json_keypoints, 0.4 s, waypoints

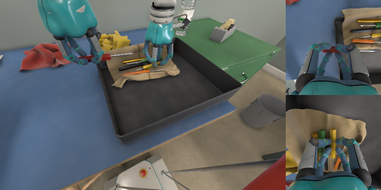R 424 -223 24, -1 0 -100, -70 71 1, 21, tips 0 -17 122, 17 0 123, 0 17 123, -18 0 122. L 420 -17 102, 23 -1 -97, 57 -81 14, 16, tips 0 15 122, 17 0 123, 0 -14 123, -15 0 122. Base. Head -26 52. Camera 145 -33 253, 56 -27 -78, -44 -90 0
{"right": {"points": [425.6, -223.1, 143.9, 438.5, -237.4, 23.7, 410.1, -208.4, 24.1], "thumb": [0.0, -17.0, 121.5], "index": [16.7, 0.0, 122.6], "middle": [0.0, 16.9, 122.5], "ring": [-17.6, 0.0, 122.3]}, "left": {"points": [392.8, -16.5, 219.1, 430.1, -32.0, 104.7, 409.7, -2.8, 99.7], "thumb": [0.0, 15.1, 122.3], "index": [17.0, 0.0, 122.8], "middle": [0.0, -14.3, 122.5], "ring": [-15.2, 0.0, 122.2]}, "base": [0.0, 0.0, 0.000], "head": [-0.450, 0.901]}

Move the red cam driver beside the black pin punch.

{"right": {"points": [420.9, -221.9, 157.9, 434.8, -237.1, 37.8, 404.5, -206.2, 38.1], "thumb": [0.0, -18.0, 122.5], "index": [18.7, 0.0, 122.6], "middle": [0.0, 18.4, 122.5], "ring": [-18.0, 0.0, 122.5]}, "left": {"points": [392.8, -16.1, 219.3, 425.8, -25.9, 103.8, 413.9, -8.8, 100.9], "thumb": [0.0, 0.3, 114.4], "index": [-5.4, 0.0, 110.1], "middle": [0.0, 7.5, 109.0], "ring": [6.8, 0.0, 108.2]}}
